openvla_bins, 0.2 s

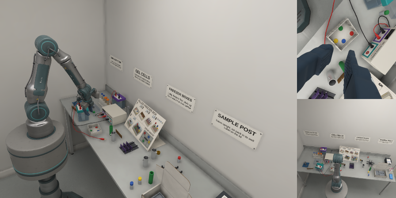R -474 99 1498, -7 65 75, 46 -65 60, 26. Base. Camera 1920, 8 -89 -45

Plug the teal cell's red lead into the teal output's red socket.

127 139 126 115 120 108 73 128 128 128
